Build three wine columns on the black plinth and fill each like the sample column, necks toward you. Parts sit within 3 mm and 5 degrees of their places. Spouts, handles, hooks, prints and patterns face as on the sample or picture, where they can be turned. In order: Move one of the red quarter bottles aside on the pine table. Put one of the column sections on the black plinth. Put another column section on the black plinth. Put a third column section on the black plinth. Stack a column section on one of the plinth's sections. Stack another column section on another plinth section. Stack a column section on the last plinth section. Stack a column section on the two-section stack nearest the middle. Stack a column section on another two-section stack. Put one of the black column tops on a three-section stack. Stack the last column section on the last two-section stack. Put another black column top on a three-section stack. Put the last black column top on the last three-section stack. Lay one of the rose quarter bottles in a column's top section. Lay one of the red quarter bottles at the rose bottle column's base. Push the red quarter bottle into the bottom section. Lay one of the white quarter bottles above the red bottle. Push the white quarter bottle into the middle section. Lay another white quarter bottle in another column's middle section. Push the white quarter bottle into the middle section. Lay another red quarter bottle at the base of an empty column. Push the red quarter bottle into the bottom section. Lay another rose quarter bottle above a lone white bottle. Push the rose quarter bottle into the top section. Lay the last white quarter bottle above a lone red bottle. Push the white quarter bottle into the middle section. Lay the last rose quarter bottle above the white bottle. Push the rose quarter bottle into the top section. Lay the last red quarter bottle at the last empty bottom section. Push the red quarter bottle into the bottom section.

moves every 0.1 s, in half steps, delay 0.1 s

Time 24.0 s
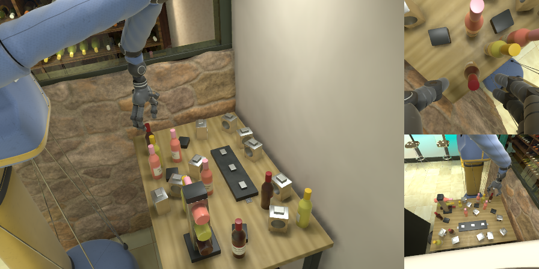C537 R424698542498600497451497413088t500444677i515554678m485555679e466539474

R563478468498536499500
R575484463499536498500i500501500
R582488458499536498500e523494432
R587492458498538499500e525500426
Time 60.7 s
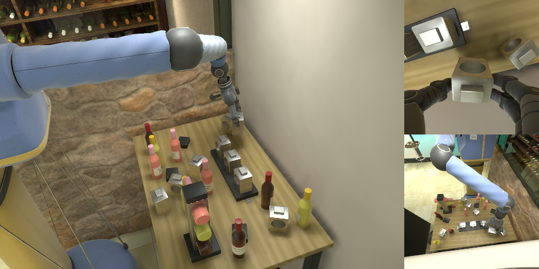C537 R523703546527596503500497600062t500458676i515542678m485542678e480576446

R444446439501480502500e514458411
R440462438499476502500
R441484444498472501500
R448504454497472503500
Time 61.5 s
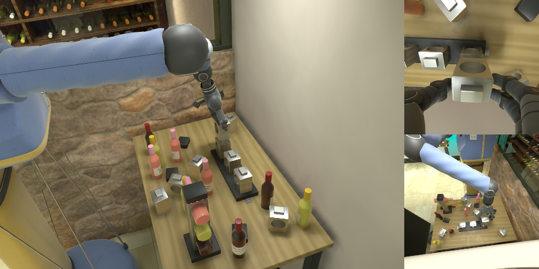C537 R507698528524597509470499595062t500458676i515542678m485542678e483568422

hold
hold
hold
R498500501
R498504501499500502500
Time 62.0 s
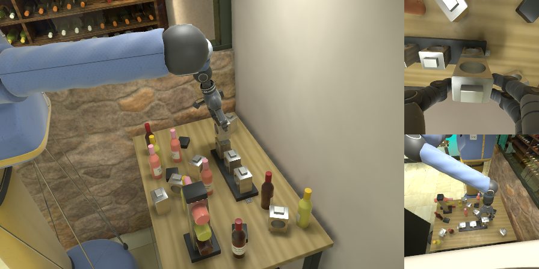C537 R507698528524597509470499595062t500458676i515542678m485542678e483569422

R495506503
R495506503
R496506501e500504506
R498506499
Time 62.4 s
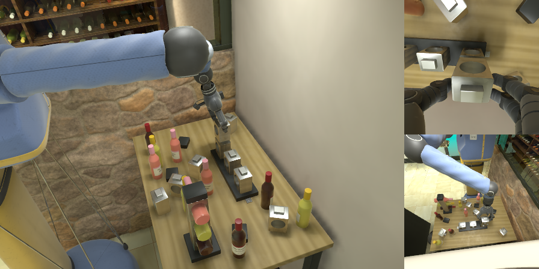C537 R507700528523597509470499595062t500458676i515542678m485542678e483569423

R498504501
R496506501
R498506501
R498506501
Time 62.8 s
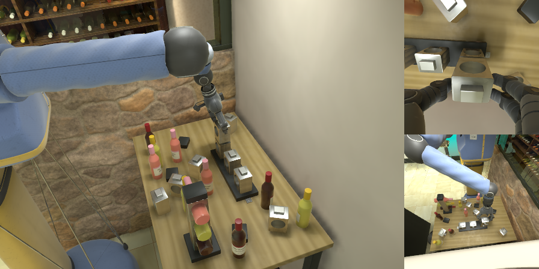C537 R507702529523597509470499595062t500458676i515542678m485542678e483570423

R496506501
R496506501
hold
hold
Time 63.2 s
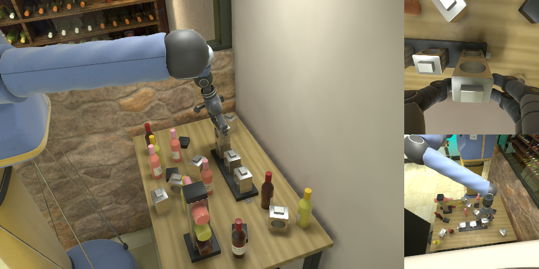C537 R507704529523597509470499595062t500458676i515542678m485542678e483572423

R498500499t500516497i500487498m500487498
Rt500506499i500495499m500496499
R498500501t500499500i500501500m500501500
Rt500498500i500502500m500502500
Rt500497500i500503500m500503500
Rt500496500i500504500m500504500
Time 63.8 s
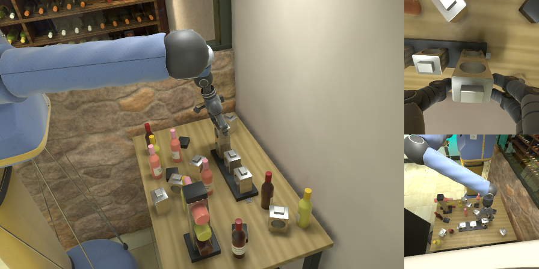C537 R507704529523597509470499595067t500455676i515544678m485544678e483572423

Rt500492500i500507500m500507500
Rm500505500
R498496501
hold
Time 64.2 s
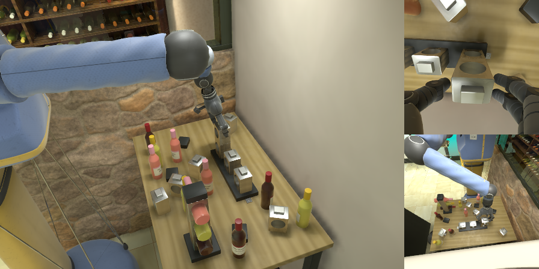C537 R507704528523597509470498595081t500448676i515551678m485551678e483572423

R498496501
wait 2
R498474501t500496500i500504500m500504500
R497452503500498500500t500495500i500505500m500506500
R499440510498490499500e498462506
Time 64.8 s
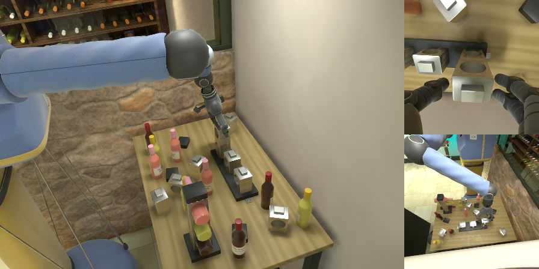C537 R507700529523597509469498595085t500445676i515553678m485553678e483569422

R501440519494482498500
R505450535494478498500
R507470550494478498500
R512490570494478498500
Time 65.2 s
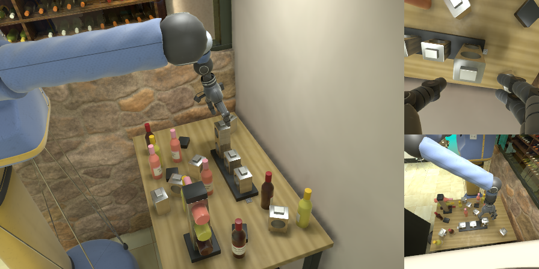C537 R508690534523597509457502590091t500443676i515556678m485556678e482562429

R516506585494478500500
R516520592496482501500e486522594
R517526594500484500500e484524589
R517532590502484501500
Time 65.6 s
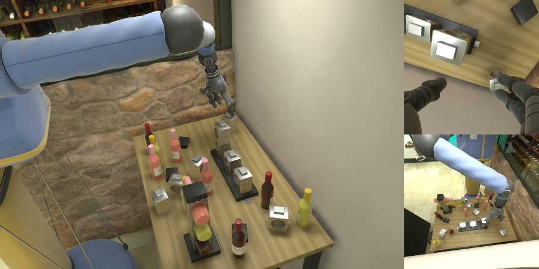C537 R512693552521597509443505582091t500443676i515556678m485556678e479565448

R516538585504484501500
R512550582506484502500
R512556576506484500500
R510562567505484497500
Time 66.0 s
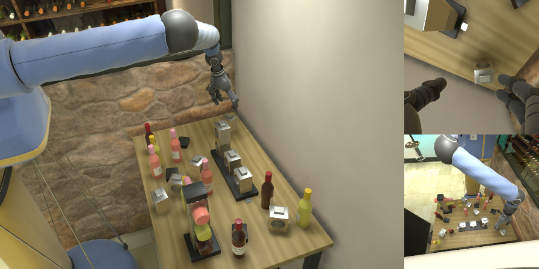C537 R516703571517598513434501575091t500443676i515556678m485556678e475575464

R507564558505486497500e475556560
R504558538505488497500e481550545
R501546519502492499500e485542525
R499524504502496499500
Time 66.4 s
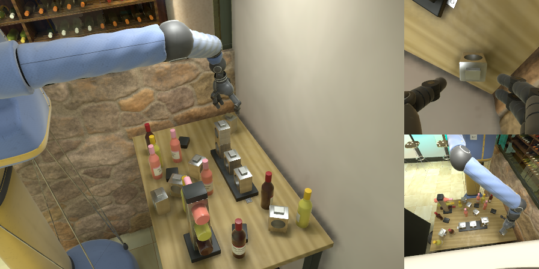C537 R518716582516597517426500568091t500443676i515556678m485556678e471584474

R496508499
hold
hold
hold
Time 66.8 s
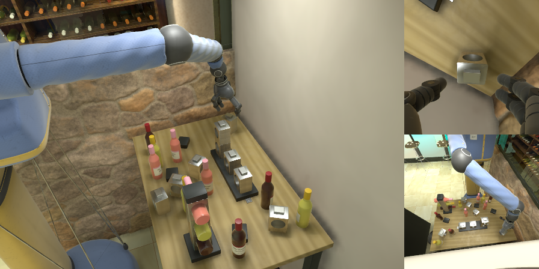C537 R518718582516597518425500567091t500443676i515556678m485556678e471585473

hold
hold
R498500501
hold
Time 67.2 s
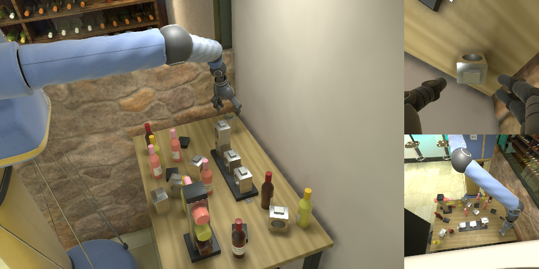C537 R518718583516597519425500567091t500443676i515556678m485556678e471586473

hold
hold
R496510499t500506500i500495500m500494500
R497524497
R496534499t500505500i500495500m500494500
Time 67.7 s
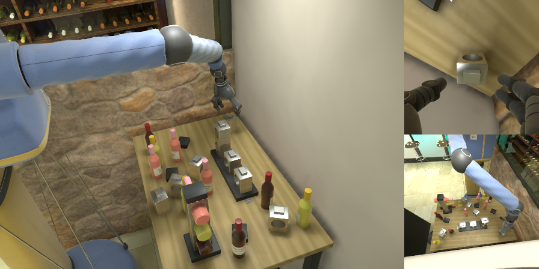C537 R517720582516597518425500567086t500446676i515554678m485554678e471588474

R498538499501500498500t500505500i500495500m500495500
R498536499t500505500i500495500m500495500
R498526501t500505500i500495500m500495500
R498516501t500505500i500495500m500495500
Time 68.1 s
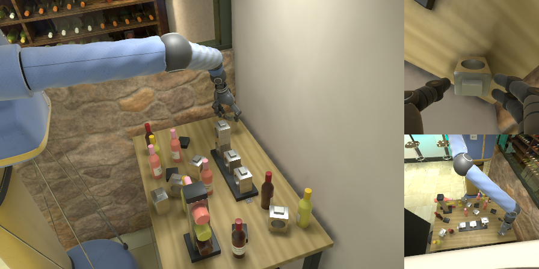C537 R518728582517597519425500567073t500452676i515548678m485547678e470593475

R498510499t500505500i500495500m500495500
Rt500505500i500495500m500495500
Rt500500501i500495500m500500501
Rt500507499i500495499m500495499
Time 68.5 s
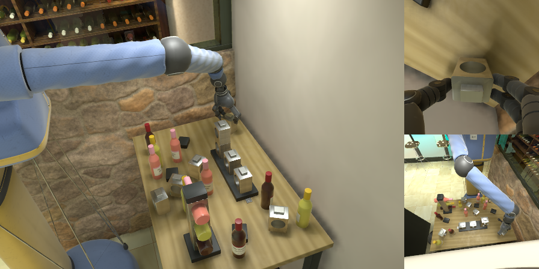C537 R518731582517597519425500567065t500456676i515543678m485543678e469595475

Rt500515497i500490498m500489498
Rt500522495i500485497m500484497
R496498501i500485497
R496496499t500522495i500483497m500483497
R499484496
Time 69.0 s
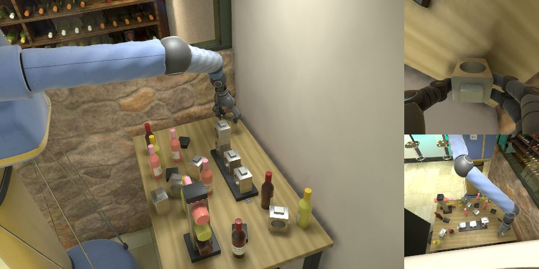C537 R518731582517597519425500567062t500458676i515542678m485542678e469595475

R504468487500502500500
R511458461500506500500e518470472
R515456438500508500500
R521452419500508500500
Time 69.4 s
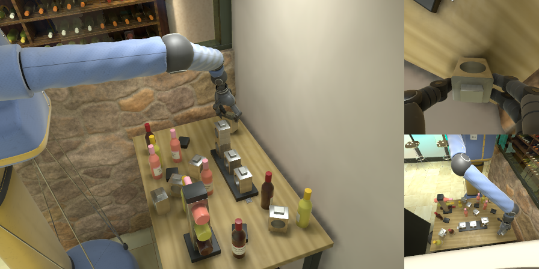C537 R520725576518597518428500569062t500458676i515542678m485542678e474587466

R523450409500508500500
R526448407500510500500e527464418
R523452409500510500500e522464421
R521452408500510500500e519464418
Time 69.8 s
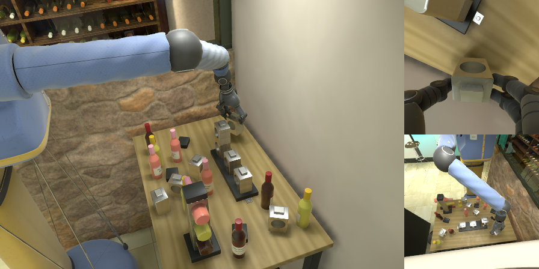C537 R525714556520596517433500574062t500458676i515542678m485542678e480578446

R520452406499510502500
R520450406500508500500
R516454405500508500500
R513454402498508499500e504470418
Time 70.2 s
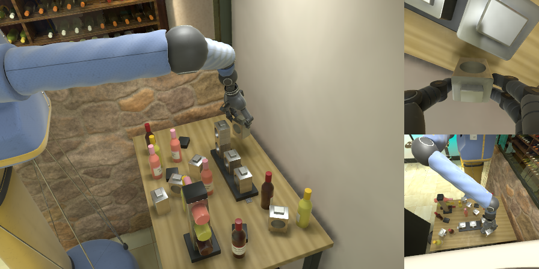C537 R531704535521596517438500578062t500458676i515542678m485542678e483570424

R506458402498508499500e500470417
R503462401498508499500e497472414
R495470399498508501500e494476417
R487476397498510501500e491482414
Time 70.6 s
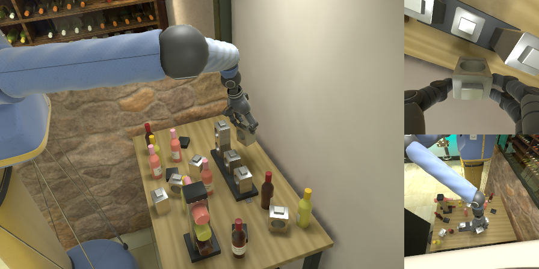C537 R532696513523596515443501582062t500458676i515542678m485542678e482563404

R479484397498512501500e488494409
R477490396498516501500e485494413
R476498400498520501500e483500419
R473506410499524502500e484508429
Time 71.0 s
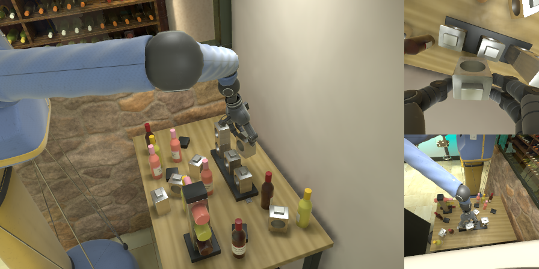C537 R529694489524596511452502588062t500458676i515542678m485542678e479561384

R478508423499524502500e486512440
R483510450499520502500e491514464
R490512475499516502500e497516487
R496506493500510500500e501512498
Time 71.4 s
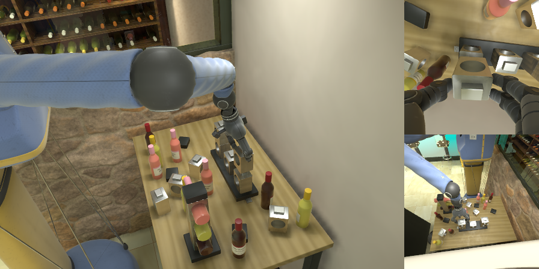C537 R525696474524597508467500594062t500458676i515542678m485542678e477563375

Re501504502
R498494501498500499500
R496494501
hold
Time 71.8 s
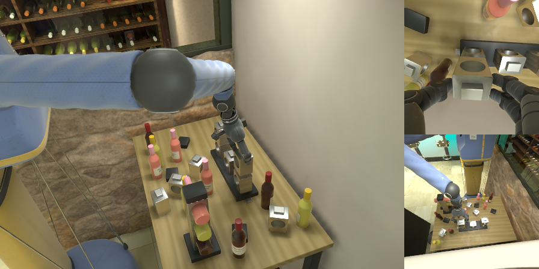C537 R525697474525597507469501595062t500458676i515542678m485542678e477562376

hold
R499500502
R499506504502500501500
R497508503
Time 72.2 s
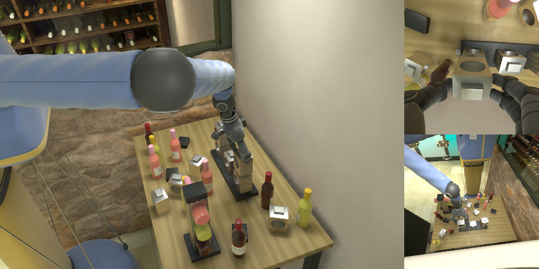C537 R525698474524597507469501595062t500458676i515542678m485542678e477563376

R498506501
R498504501
R498504501
R498506501
